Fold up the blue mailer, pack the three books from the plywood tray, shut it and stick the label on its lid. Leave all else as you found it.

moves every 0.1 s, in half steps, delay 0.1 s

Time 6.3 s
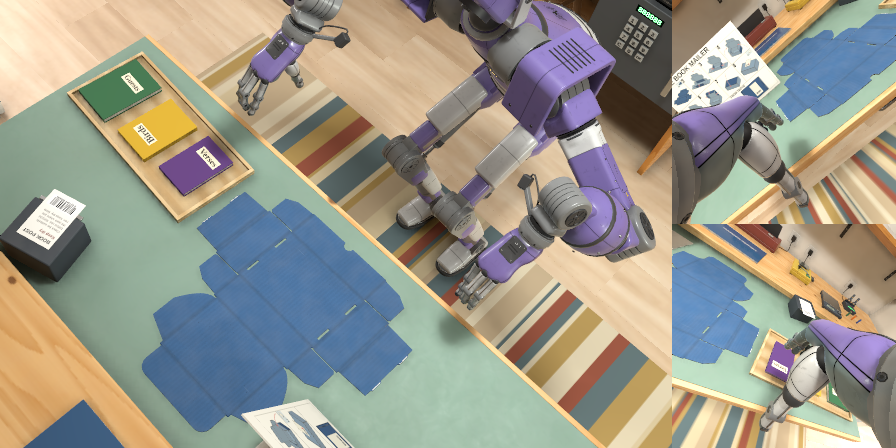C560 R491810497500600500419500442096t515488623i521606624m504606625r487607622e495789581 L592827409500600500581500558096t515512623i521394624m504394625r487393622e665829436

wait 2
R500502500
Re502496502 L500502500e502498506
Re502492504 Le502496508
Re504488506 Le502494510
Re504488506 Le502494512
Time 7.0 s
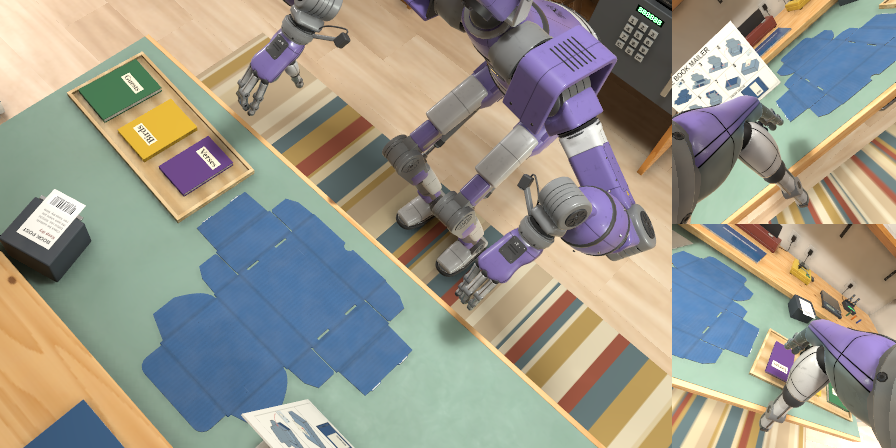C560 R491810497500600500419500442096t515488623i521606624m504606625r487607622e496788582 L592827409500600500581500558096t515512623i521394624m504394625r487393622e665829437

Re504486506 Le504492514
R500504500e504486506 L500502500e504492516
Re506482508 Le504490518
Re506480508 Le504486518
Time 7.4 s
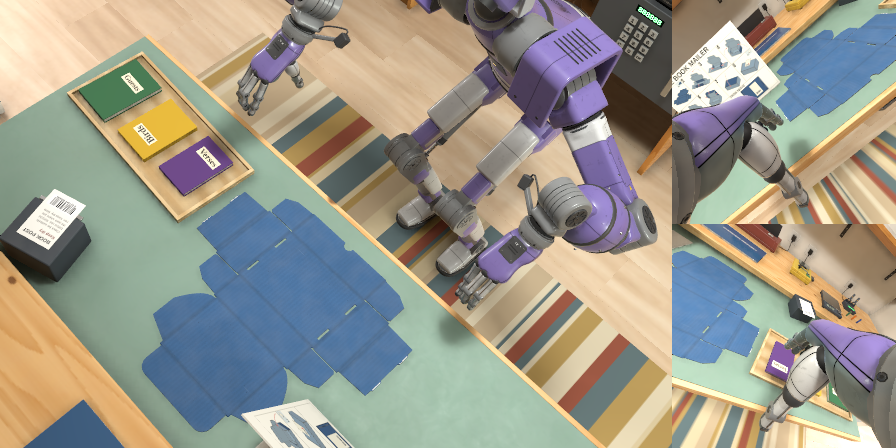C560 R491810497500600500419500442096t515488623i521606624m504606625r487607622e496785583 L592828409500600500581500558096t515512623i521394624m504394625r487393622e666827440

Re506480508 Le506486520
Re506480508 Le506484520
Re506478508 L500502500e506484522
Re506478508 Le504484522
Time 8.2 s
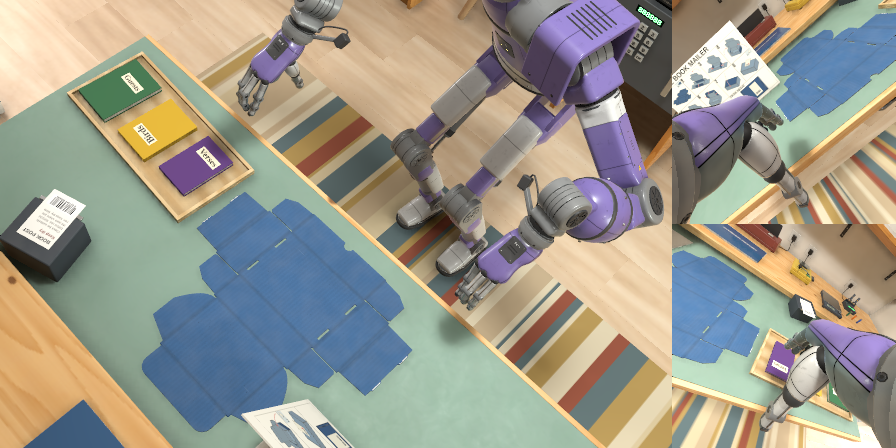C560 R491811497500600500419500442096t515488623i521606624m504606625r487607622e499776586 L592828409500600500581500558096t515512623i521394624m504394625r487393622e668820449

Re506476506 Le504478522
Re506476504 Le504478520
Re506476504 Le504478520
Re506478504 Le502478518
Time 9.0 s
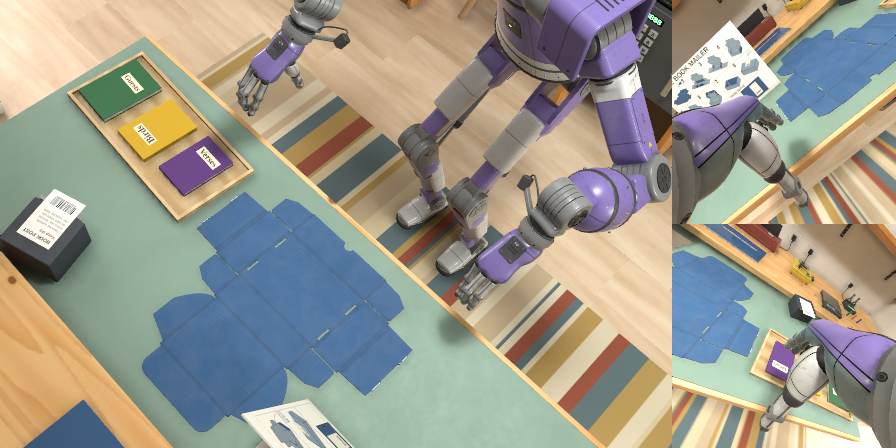C560 R491811497500600500419500441096t515488623i521606624m504606625r487607622e502765587 L592828409500600500581500558096t515512623i521394624m504394625r487393622e670811457

Re508478502 Le500476516
Re506482502 L500498500e500482512
Re504486500 Le500486508
R500498500e504488500 Le500488508
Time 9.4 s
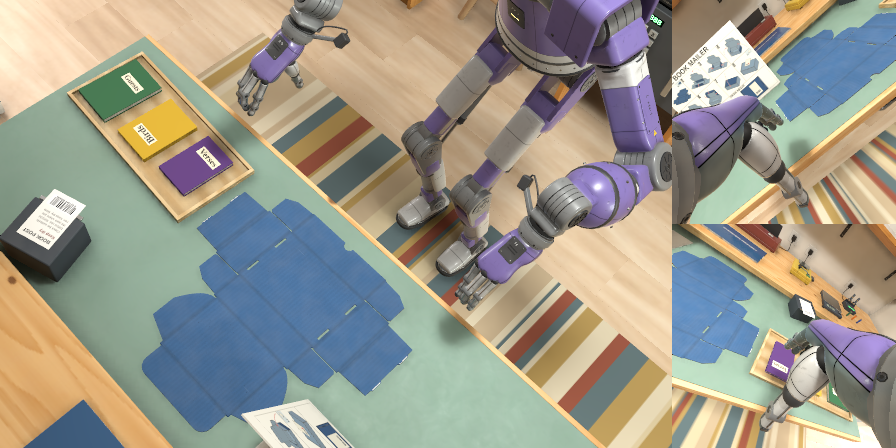C560 R491811497500600500419500441096t515488623i521606624m504606625r487607622e503760588 L592828409500600500581500558096t515512623i521394624m504394625r487393622e670806461

R500496500e504490500
Re502494500
hold
L500498500
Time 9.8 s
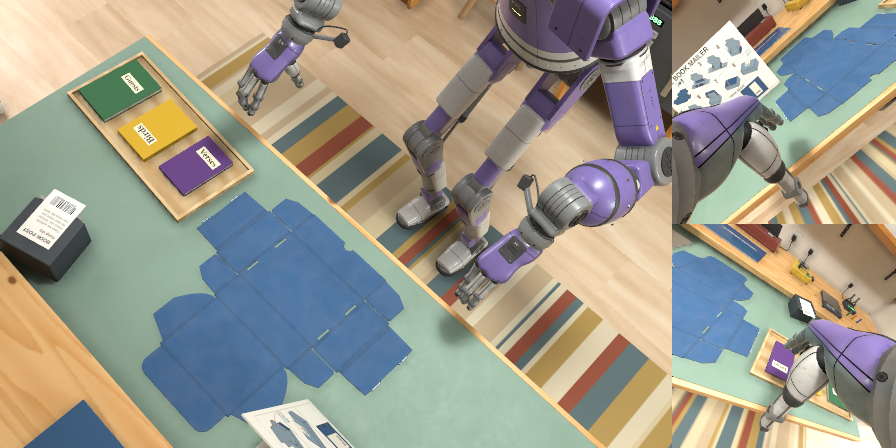C560 R491810498500600500419500442096t515488623i521606624m504606625r487607622e504758588 L592828409500600500581500558096t515512623i521394624m504394625r487393622e670804462

hold
hold
hold
hold
R506502498498500496500
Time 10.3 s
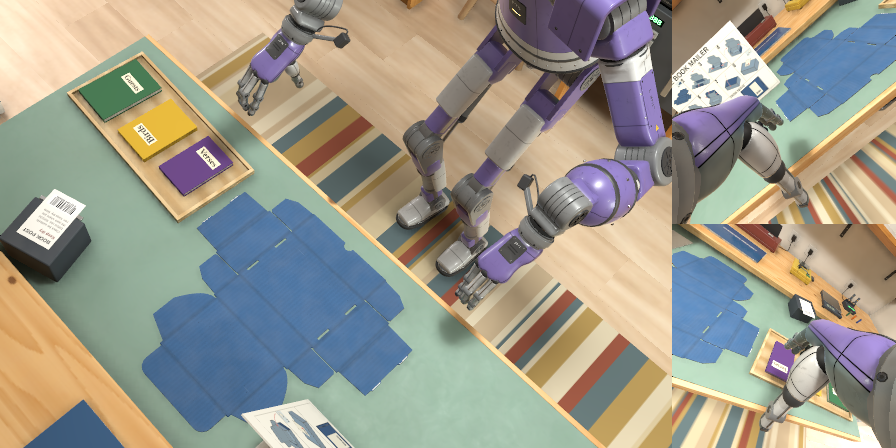C560 R491810498500600500419500442096t515488623i521606624m504606625r487607622e504758588 L592828409500600500581500558096t515512623i521394624m504394625r487393622e670804462

R518506494492502488500
R534512490486504478500
R548514486480504468500
R560514482476506458500
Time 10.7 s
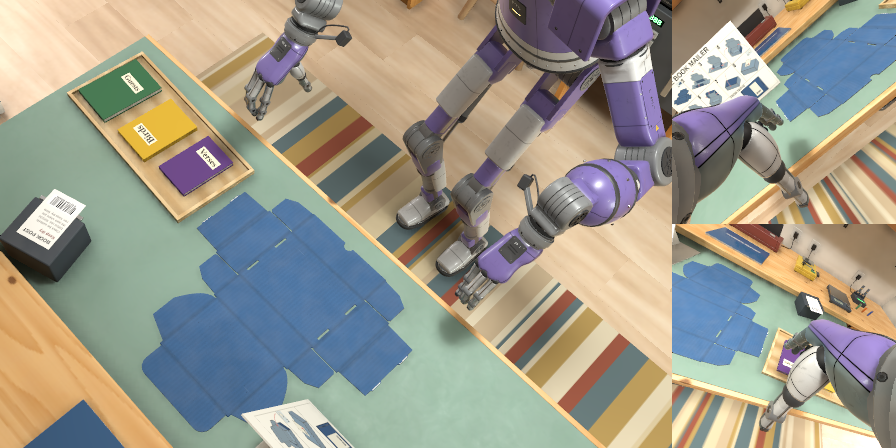C560 R497812496511599493418505443096t515488623i521606624m504606625r487607622e504760589 L592828409500600500581500558096t515512623i521394624m504394625r487393622e670804462

R572508480472510448500e506518522
R582500478468516438500e508520526
R588486476462520426500e512526532
R586470478460526418500e516532536
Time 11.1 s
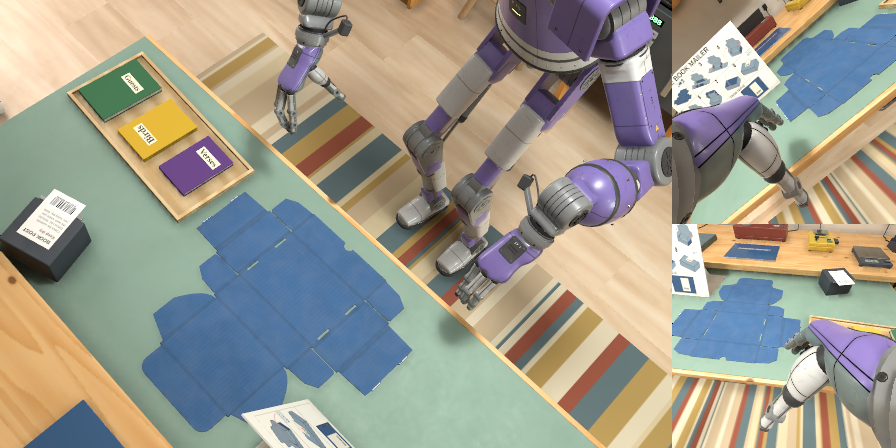C560 R514813490547583470419526447096t515488623i521606624m504606625r487607622e506764593 L592827409500600500581500558096t515512623i521394624m504394625r487393622e670804462

R580450478460532408500e518532540
R562432484460536400500e520530544
R540416488460542390500e522528548
R510406498459548382500
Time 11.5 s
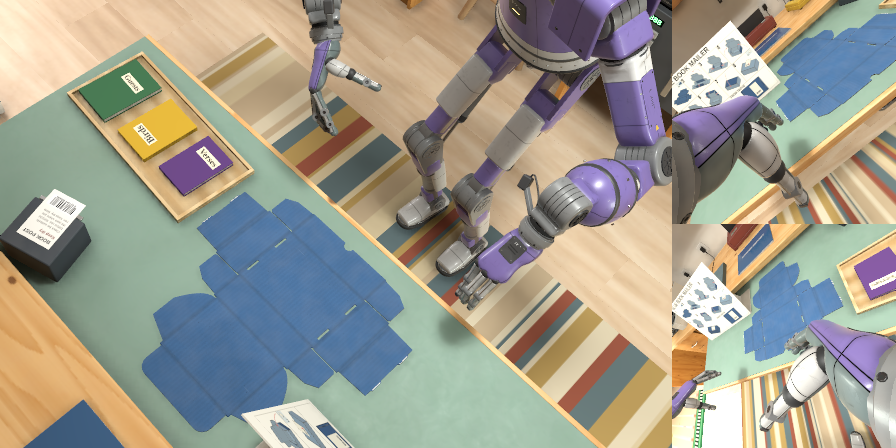C560 R530799484573525437438561451096t515488623i521606624m504606625r487607622e509771601 L592828409500600500581500558096t515512623i521394624m504394625r487393622e670804462

R478402508461552378500
R444406520463556370500
R414418532463558366500
R390434546461560362500
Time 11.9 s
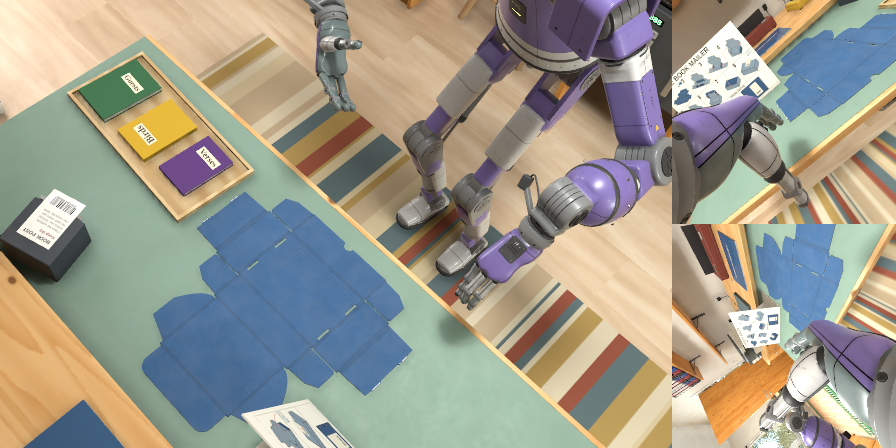C560 R522776486531451418487583446096t515488623i521606624m504606625r487607622e515776612 L592827409500600500581500558096t515512623i521394624m504394625r487393622e670804462

R378456559459558360500
R376480569455556360500
R386502575453554366500
R402520576451552370500
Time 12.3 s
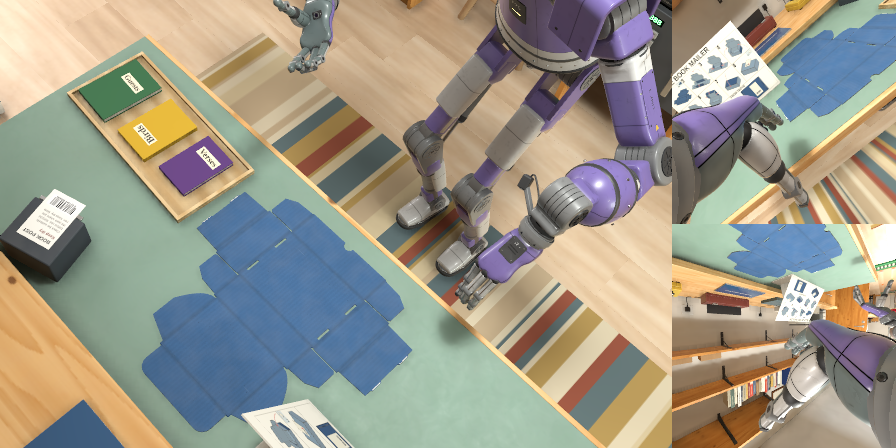C560 R493768500440445442531550419096t515488623i521606624m504606625r487607622e521779620 L592827409500600500581500558096t515512623i521394624m504394625r487393622e670804462

R424536574449548372500
R448548568447546376500
R472556562449544384500
R496560554456542392500
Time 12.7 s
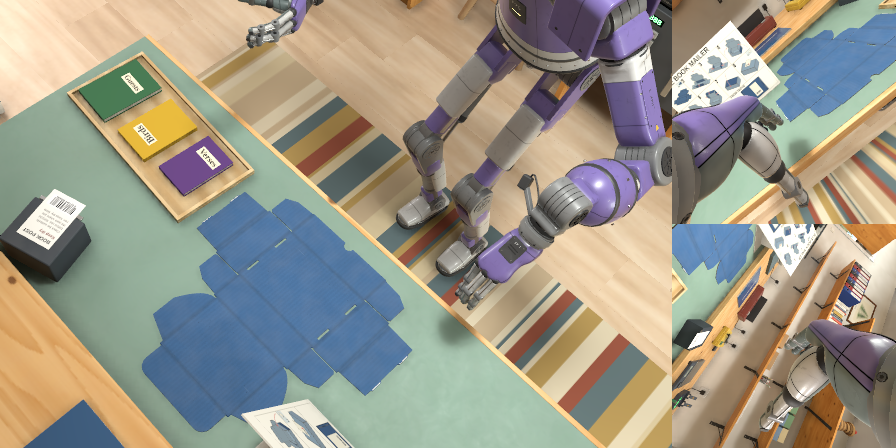C560 R477778517402509481518489402096t515488623i521606624m504606625r487607622e525782623 L592827409500600500581500558096t515512623i521394624m504394625r487393622e670804462

R514562550460542398500e518526500
R528560546464540406500e520528500
R540554540470536416500e518522502
R548548536476534422500e516518502
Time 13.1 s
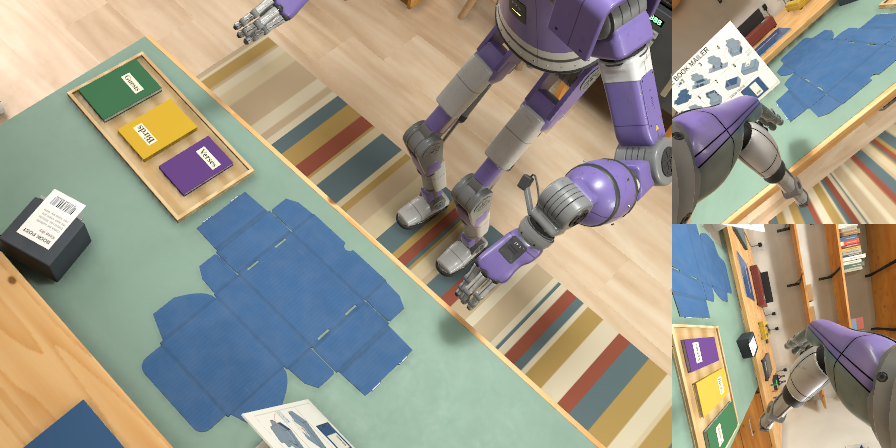C560 R482794528429570495471464411096t515488623i521606624m504606625r487607622e529787624 L592828409500600500581500558096t515512623i521394624m504394625r487393622e670804462

R550538532482532432500
R550532530486528440500
R548526526490524450500
R544520522494520456500
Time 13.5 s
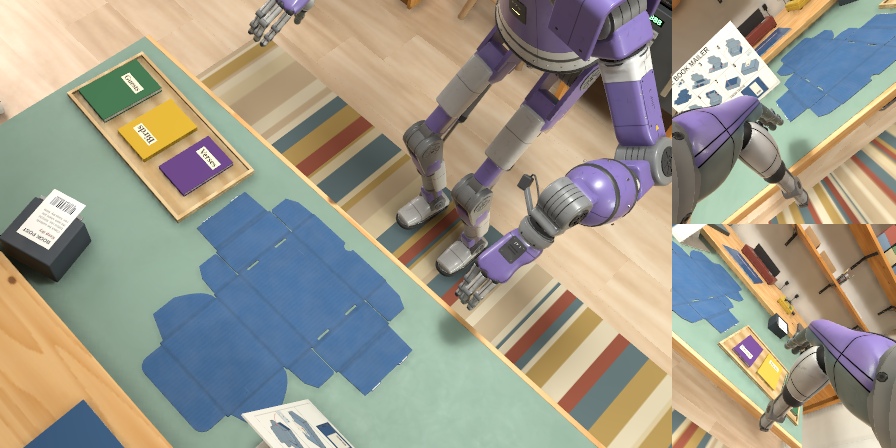C560 R494803534468595495438475426096t515488623i521606624m504606625r487607622e532790625 L592827409500600500581500558096t515512623i521394624m504394625r487393622e670804462

R538514518496516464500
R528508514498512474500
R520506510500508484500
R512504506500504490500
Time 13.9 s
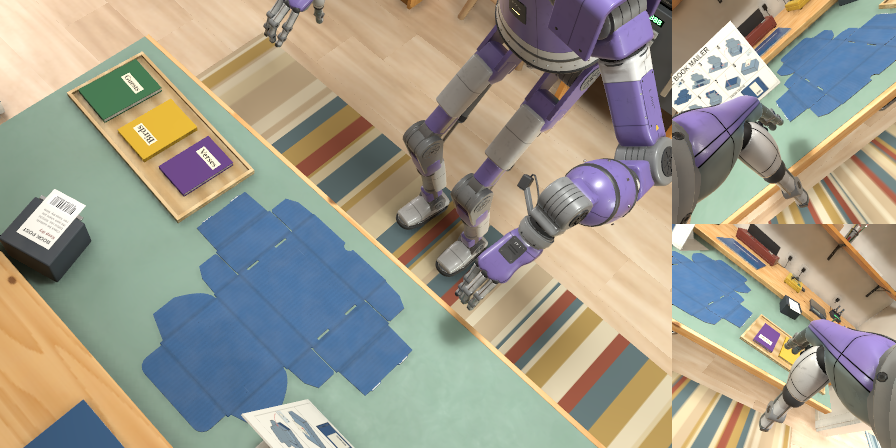C560 R503806538491599494426489434096t515488623i521606624m504606625r487607622e534791625 L592827409500600500581500558096t515512623i521394624m504394625r487393622e670804462

hold
hold
R494500496
R472500480
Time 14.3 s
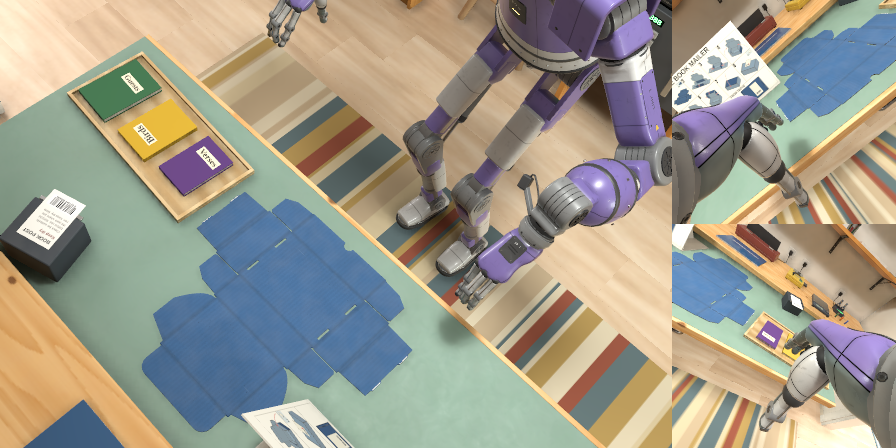C560 R504806538494600494425492435096t515488623i521606624m504606625r487607622e534791625 L592827409500600500581500558096t515512623i521394624m504394625r487393622e670804462

R448500460
R434498450
R436498452
R462500472
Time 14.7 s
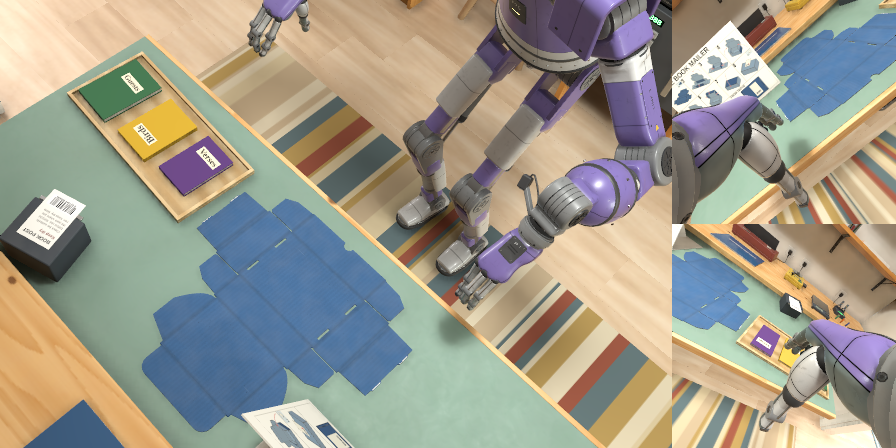C560 R493806530494600495425492435096t515488623i521606624m504606625r487607622e529793617 L592827409500600500581500558096t515512623i521394624m504394625r487393622e670804462

hold
R498500500
hold
hold
B506502502
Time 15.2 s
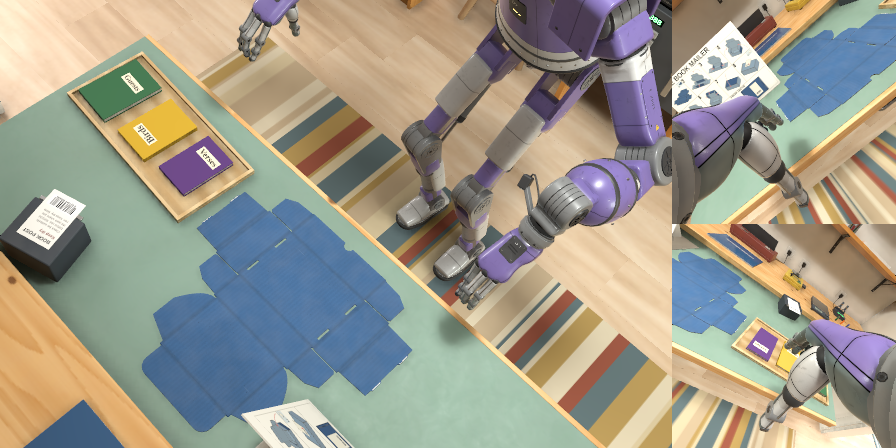C560 R489806528494600494425492435096t515488623i521606624m504606625r487607622e527793612 L592827409500600500581500558096t515512623i521394624m504394625r487393622e670804462

B517506507
B530512512
B541516515
R498502494 B550520518
